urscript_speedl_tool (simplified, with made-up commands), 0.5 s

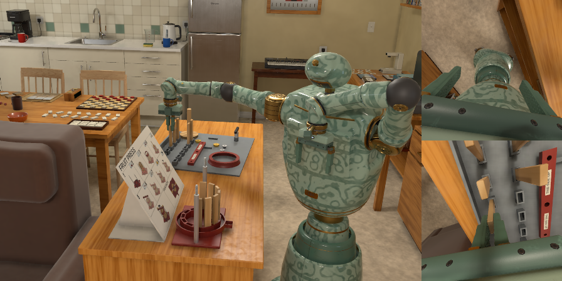R -187 709 2079, -1 100 -1, 97 1 -23, 9. L 365 605 1411, 0 100 0, -70 0 71, 110. Base. Camera 832, 1 35 94, 100 -2 0

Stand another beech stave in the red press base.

right: speedl(in_tool([0.001, 0.004, -0.033, 0.00, 0.00, 0.00]), a=5)
right: rq_move(255)
left: speedl(in_tool([0.000, 0.000, 0.000, 0.00, 0.00, 0.00]), a=5)
left: rq_move(0)
set_base([0.000, 0.000, 0.000])
